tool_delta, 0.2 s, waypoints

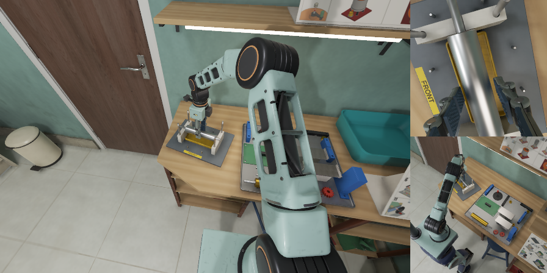R -21 652 579, 0 100 0, 41 0 91, 49. Base. Camera 737, 0 77 64, 100 0 0

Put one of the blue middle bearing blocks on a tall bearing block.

R496505476500500504500 B500500500
